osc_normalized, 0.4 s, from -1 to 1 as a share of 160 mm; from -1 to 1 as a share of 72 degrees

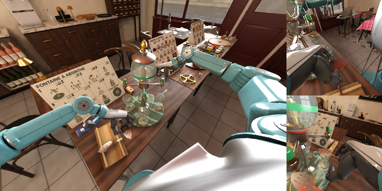R 544 -338 179, -18 47 -87, 93 38 1, 25, tips 16 19 107, 17 75 108, 6 43 74. L 354 -45 114, -50 -5 -87, -14 99 2, 21, tips 17 -21 107, 17 -71 108, 6 -44 67. Base. Camera 149 -36 573, 60 -30 -74, -45 -89 0

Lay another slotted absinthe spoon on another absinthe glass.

[0.000, 0.000, 0.000, 0.000, 0.000, 0.000, 0.46, 0.000, 0.000, 0.000, 0.000, 0.000, 0.000, 0.000, 0.000, 0.000, 0.075, -0.154, 0.083, 0.003, 0.001, 0.225, 0.64, 0.000, 0.000, 0.000, 0.000, 0.000, 0.000, 0.000, 0.000, 0.000, 0.000, 0.000, 0.000]
